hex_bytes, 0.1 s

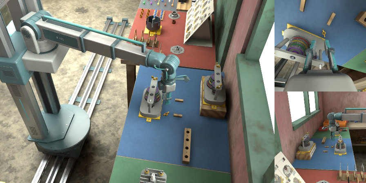R 144 1030 951, 0 100 0, 30 0 -95, 26. Camera 1134, 0 72 70, 100 0 0

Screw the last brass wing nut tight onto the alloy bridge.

7EE81A8767FE7FE774BBB
